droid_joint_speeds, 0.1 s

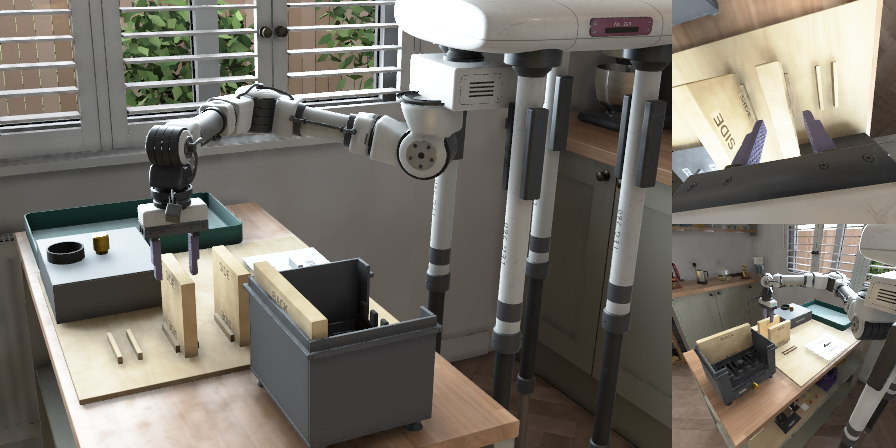R joints 37 99 -89 95 -81 90 -38, 765 99 146, 0 0 -100, 99 10 0, 52. Torso joints 622. Base. Camera 957 1464 711, -32 -89 -33, -94 33 1

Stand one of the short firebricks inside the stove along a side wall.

[0.00, 0.00, 0.00, 0.00, 0.00, 0.00, 0.00, 0.53, 0.000, 0.000, 0.000, 0.00]
